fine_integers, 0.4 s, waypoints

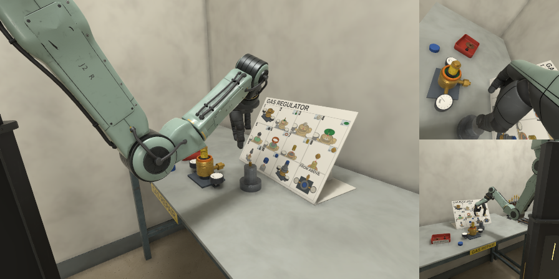R 440 400 973, 0 0 -100, -6 100 0, 36, tips 19 18 148, 19 94 150, 8 52 89, -13 48 79. Base. Camera 365 -385 1235, -3 95 -31, 100 1 -6
44042,39999,97272,985,-31367,-30,3621,1907,1806,14827,1946,9438,14964,829,5236,8902,-1336,4813,7913,0,0,0

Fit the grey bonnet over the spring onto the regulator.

47784,38120,93734,3528,-31225,-29,3620,1922,1856,14825,1891,9465,14962,830,5222,8827,-1336,4813,7925,11,-1,-1
